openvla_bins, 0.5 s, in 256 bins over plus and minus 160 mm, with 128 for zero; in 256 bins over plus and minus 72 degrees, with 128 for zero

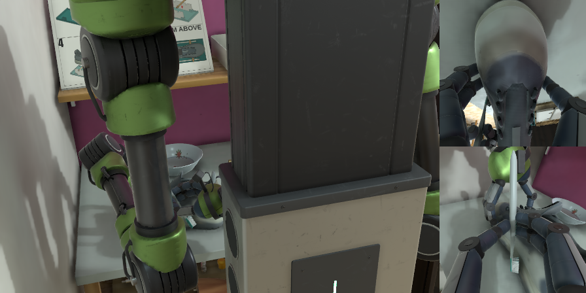R -108 126 1147, -77 2 63, 47 -65 59, 4, tips 0 -11 145, 12 12 146, -12 9 145. L -172 153 1224, 40 78 48, 6 -54 84, 82, tips 0 49 145, 12 -53 146, -12 -47 146. Base. Camera 1458, -5 -90 -42

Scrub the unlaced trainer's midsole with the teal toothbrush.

142 127 126 126 128 129 0 128 129 127 128 128 128 128 129 128 128 128 128 128 128 128 136 128 128 128 128 128 128 128 128 128 128 128 128
